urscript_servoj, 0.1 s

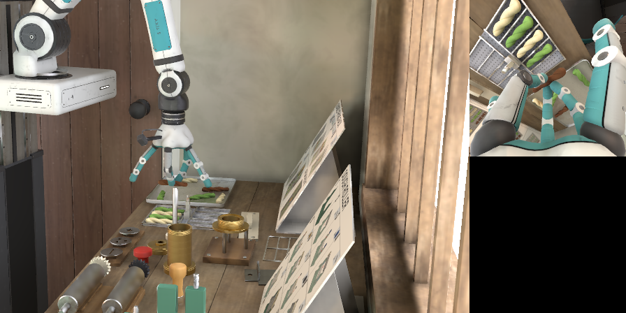R joints -7 32 135 2 13 -91, 406 46 903, 0 1 -100, -10 100 1, 10, tips 0 -14 147, 98 -32 140, 8 10 146, -8 10 147, -101 -32 139. Torso joints 794. Base. Camera 1112 -1691 1423, -29 93 -24, 95 30 2
servoj([-0.1228, 0.5553, 2.3602, 0.0381, 0.2264, -1.5842])
rq_move(239)
set_thumb([0.000, -0.014, 0.147])
set_index([0.098, -0.032, 0.140])
set_middle([0.008, 0.010, 0.146])
set_ring([-0.008, 0.010, 0.147])
set_little([-0.101, -0.032, 0.139])
set_torso([0.794])
set_base([0.000, 0.000, 0.0000])

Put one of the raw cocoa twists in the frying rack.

servoj([-0.1175, 0.5534, 2.3632, 0.0230, 0.2271, -1.5518])
rq_move(255)
set_thumb([0.000, -0.009, 0.144])
set_middle([0.006, 0.007, 0.145])
set_ring([-0.007, 0.007, 0.145])
set_base([0.000, 0.000, -0.0001])
